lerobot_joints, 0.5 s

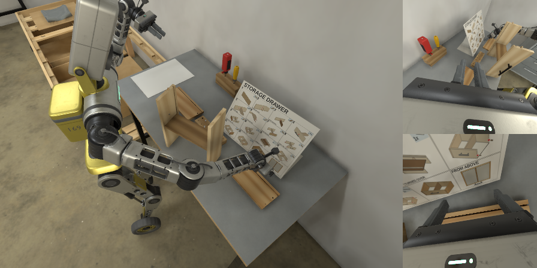R joints 72 35 -91 47 93 -41 -11, 666 -297 54, 49 18 -86, 35 -94 1, 105. L joints 5 57 52 121 111 -95 -16, 341 348 411, 62 -64 -46, -72 -69 0, 20. Torso joints 448. Base. Camera 239 -709 1001, 17 57 -80, 96 -28 0
{"right_j1.pos": 72.4, "right_j2.pos": 34.6, "right_j3.pos": -91.4, "right_j4.pos": 46.7, "right_j5.pos": 92.8, "right_j6.pos": -40.9, "right_j7.pos": -11.0, "right_grip.pos": 95, "left_j1.pos": 5.4, "left_j2.pos": 56.6, "left_j3.pos": 51.8, "left_j4.pos": 120.9, "left_j5.pos": 110.5, "left_j6.pos": -95.5, "left_j7.pos": -16.4, "left_grip.pos": 18, "t1.pos": 448.2, "forward.pos": 0.0, "left.pos": 0.0, "turn_left.pos": 0.0}

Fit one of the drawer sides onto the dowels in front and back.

{"right_j1.pos": 68.9, "right_j2.pos": 33.1, "right_j3.pos": -89.9, "right_j4.pos": 43.1, "right_j5.pos": 93.7, "right_j6.pos": -38.7, "right_j7.pos": -14.4, "right_grip.pos": 95, "left_j1.pos": 5.4, "left_j2.pos": 56.5, "left_j3.pos": 51.8, "left_j4.pos": 120.9, "left_j5.pos": 110.5, "left_j6.pos": -95.5, "left_j7.pos": -16.4, "left_grip.pos": 18, "t1.pos": 448.2, "forward.pos": -0.1, "left.pos": 0.0, "turn_left.pos": 0.0}
